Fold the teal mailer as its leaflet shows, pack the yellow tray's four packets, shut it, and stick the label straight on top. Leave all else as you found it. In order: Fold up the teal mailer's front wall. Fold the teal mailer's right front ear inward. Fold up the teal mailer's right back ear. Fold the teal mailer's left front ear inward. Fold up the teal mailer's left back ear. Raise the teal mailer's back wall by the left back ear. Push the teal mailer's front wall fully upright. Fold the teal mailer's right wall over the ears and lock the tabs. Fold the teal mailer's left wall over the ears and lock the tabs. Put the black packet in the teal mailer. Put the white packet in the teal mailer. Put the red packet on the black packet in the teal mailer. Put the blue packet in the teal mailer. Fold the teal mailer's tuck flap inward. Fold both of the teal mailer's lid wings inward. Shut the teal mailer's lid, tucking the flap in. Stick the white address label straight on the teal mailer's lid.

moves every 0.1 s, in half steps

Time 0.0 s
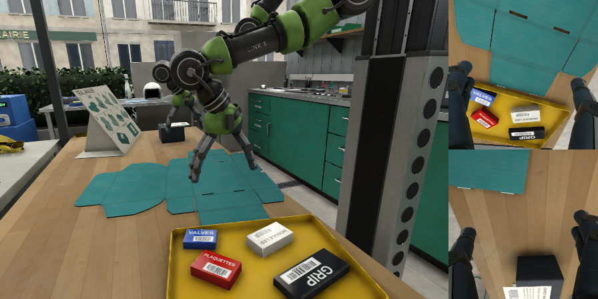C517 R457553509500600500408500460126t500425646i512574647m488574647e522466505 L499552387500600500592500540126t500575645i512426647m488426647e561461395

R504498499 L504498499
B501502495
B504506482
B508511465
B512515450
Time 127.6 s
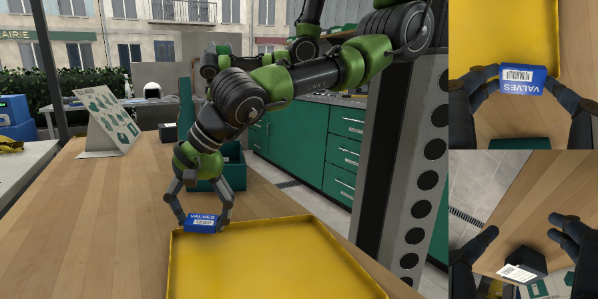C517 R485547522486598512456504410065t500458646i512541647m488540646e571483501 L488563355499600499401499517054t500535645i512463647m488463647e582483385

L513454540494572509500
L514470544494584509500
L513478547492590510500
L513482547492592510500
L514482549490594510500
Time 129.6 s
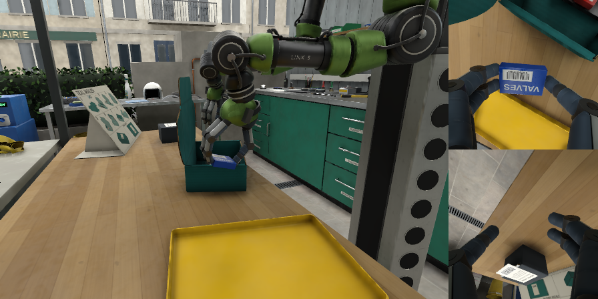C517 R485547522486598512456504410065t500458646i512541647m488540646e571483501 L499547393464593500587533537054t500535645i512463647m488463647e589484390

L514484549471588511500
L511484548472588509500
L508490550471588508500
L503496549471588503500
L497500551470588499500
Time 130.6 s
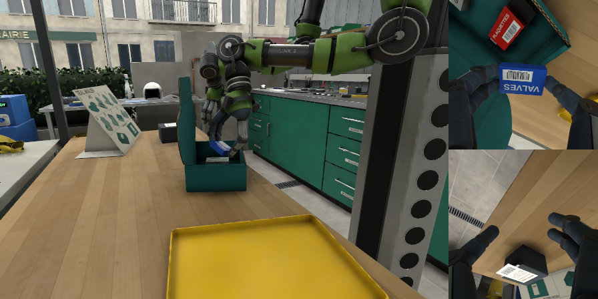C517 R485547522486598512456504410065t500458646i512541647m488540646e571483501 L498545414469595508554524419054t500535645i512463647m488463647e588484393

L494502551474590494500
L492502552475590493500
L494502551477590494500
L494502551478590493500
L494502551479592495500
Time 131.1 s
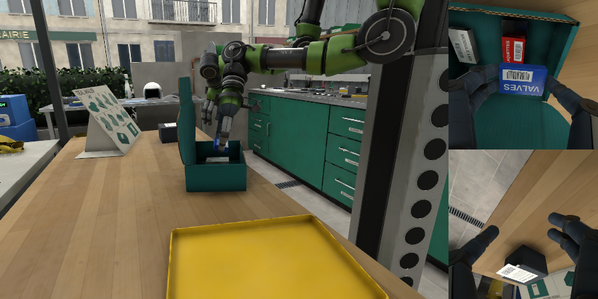C517 R485547522486598512456504410065t500458646i512541647m488540646e571483501 L497546425479598508495507400054t500535645i512463647m488463647e585483396

L494502551481592494500
L494502551481592494500
L494502551483592493500
L494502551484592494500
L493502549485592493500
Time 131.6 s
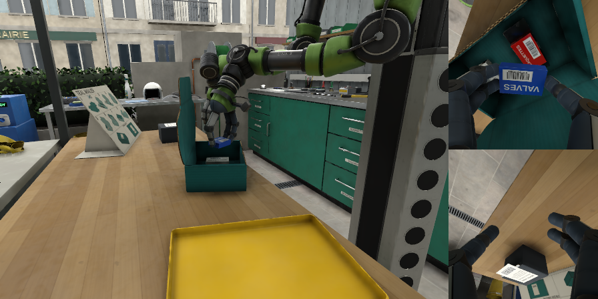C517 R485547522486598512456504410065t500458646i512541647m488540646e571483501 L495547435489599506435497424054t500535645i512463647m488463647e585483398

L491502550488592494500
L491502550490592492500
L493504549490590492500
L493510546490586492500
L496532539493572493500
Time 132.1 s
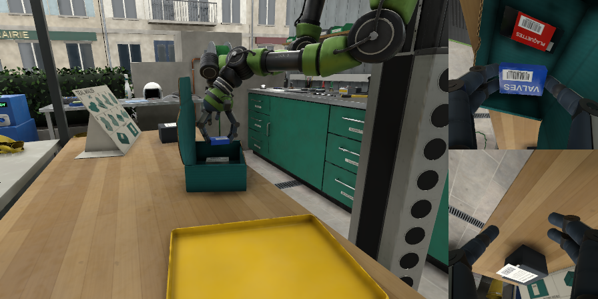C517 R485547522486598512456504410065t500458646i512541647m488540646e571483501 L494548445498600502402498478054t500535645i512463647m488463647e583483399

L496558529495556496500
L500590517498534497500
L500608507500518500500
L502604503
L504586499
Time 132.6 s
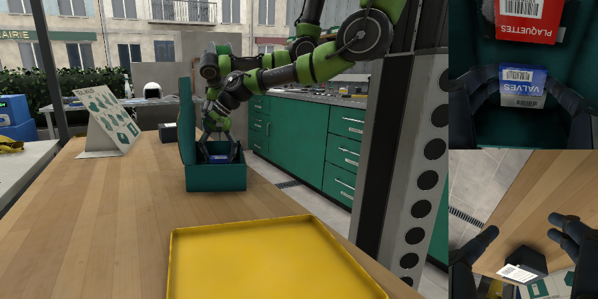C517 R485547522486598512456504410065t500458646i512541647m488540646e571483501 L493567449500600500400500498054t500535645i512463647m488463647e578482402

L503552501
L503526498500500500500
hold
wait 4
Lt500494499i500505499m500505499
Lt500499500i500501500m500501500
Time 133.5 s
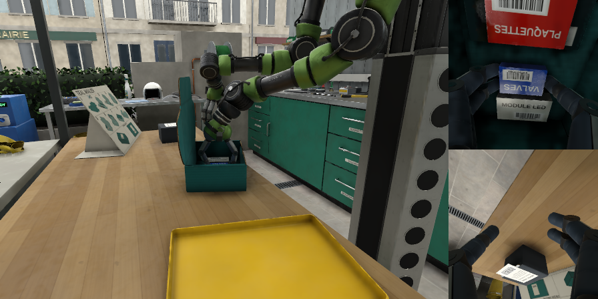C517 R485547522486598511456504410065t500458646i512541647m488540646e571483501 L493572449500600500400500498057t500536645i512462647m488462647e576481404

Lt500502500i500498500m500498500
Lt500503500i500497500m500497500
Lt500503500i500496500m500496500
Lt500509500i500493500m500493500
Li500495500m500495500
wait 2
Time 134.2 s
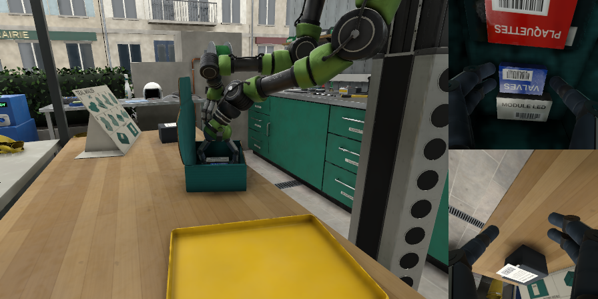C517 R485547522486598511456504410065t500458646i512541647m488540646e571483501 L493572449500600500400500498073t500546645i512455647m488456647e576481404

hold
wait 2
L502472499
L502428499
L503390498
L507372493
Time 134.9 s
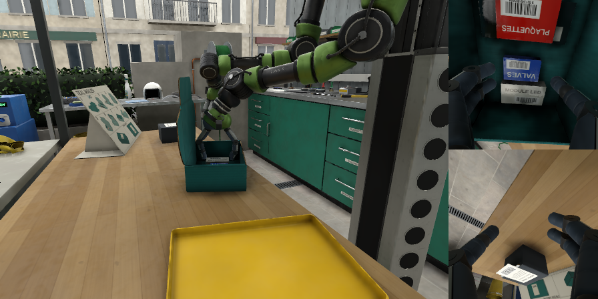C517 R485547522486598511456504410065t500458646i512541647m488540646e571483501 L493561448500600500400500498073t500546645i512455647m488456647e579482402

L519386472500496500500
L538416439500492500500
L543448432499490498500
L534474447
hold
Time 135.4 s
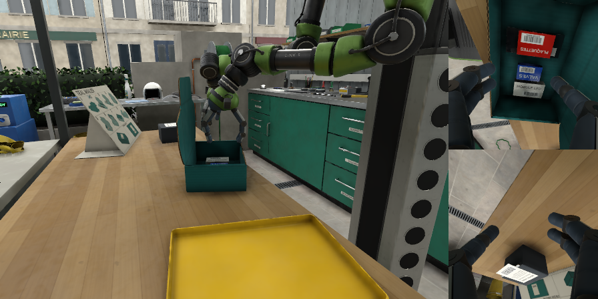C517 R485547522486598512456504410065t500458646i512541647m488540646e571483501 L499547439500600500400500494074t500546645i512455647m488456647e589484394

L506498491500498500500
hold
hold
L502498499
R503488498e498490501 L503488498e498490501
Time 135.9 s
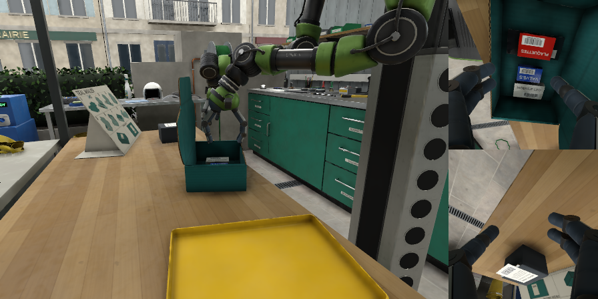C517 R485547522486598511456504410065t500458646i512541647m488540646e571483501 L499547438500600500400500493074t500546645i512455647m488456647e590484394

R503474498e498476501 L503474498e498476501
R502464499e497464499 L502464499e498464501
R502466499e497464499 L503466501e497466502
R502478499 L503478501
hold
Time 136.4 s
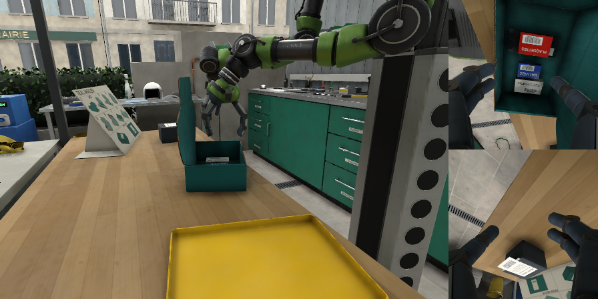C517 R485541522486598512456504410065t500458646i512541647m488540646e571477501 L499541438500600500400500493074t500546645i512455647m488456647e590479394

L502496499
hold
hold
B498501500
R503498501 B489503497
B475508492
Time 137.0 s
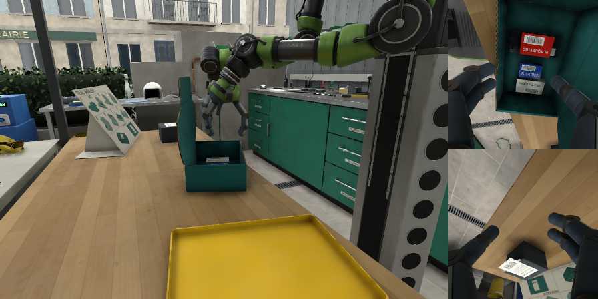C517 R489542523486598512455504411065t500458646i512541647m488540646e577477500 L503542439501600500400501494074t500546645i512455647m488456647e595478393

B462513488
B456515487
B459513488
B472509492
B489504496
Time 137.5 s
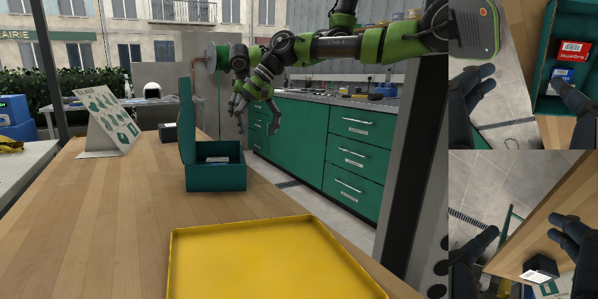C517 R514539521485598512452504412065t500458646i512541647m488540646e596477496 L524540437499600500400499498074t500546645i512455647m488455647e610478389

hold
hold
hold
hold
hold
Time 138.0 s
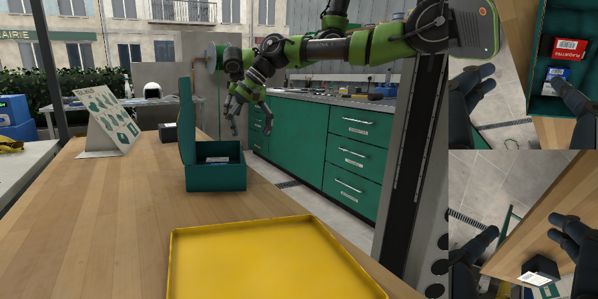C517 R509542523486598512452504412065t500458646i512541647m488540646e595477497 L519541438500600500400500498074t500546645i512455647m488455647e609478389

hold
hold
hold
hold
hold
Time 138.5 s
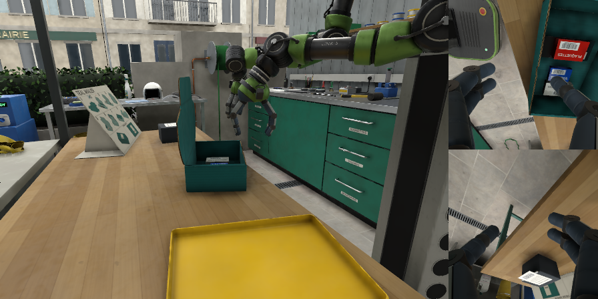C517 R510541522486598512452504412065t500458646i512541647m488540646e595477496 L520541438500600500400500498074t500546645i512455647m488455647e609478389

hold
hold
R487470478484522509500t500505500i500495500m500495500 L495484486497472507500t500494500i500505500m500505500
R466446455468544517500t500512500i500488500m500488500 L483474475495442511500t500488500i500512500m500512500
R450428442449554525500t500512500i500488500m500488500 L470464467494420512500t500488500i500512500m500512500
